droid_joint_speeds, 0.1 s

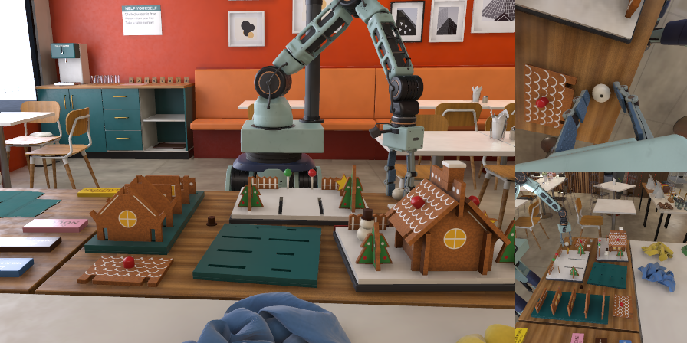R joints -77 42 -36 110 37 40 80, 335 353 24, 0 0 -100, -88 -48 -1, 56. Torso joints 351. Base. Camera 1571 31 382, -97 -5 -24, -5 100 -1

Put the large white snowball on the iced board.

[0.01, 0.02, 0.00, -0.02, 0.00, 0.02, 0.00, 0.89, 0.000, 0.000, 0.000, 0.00]
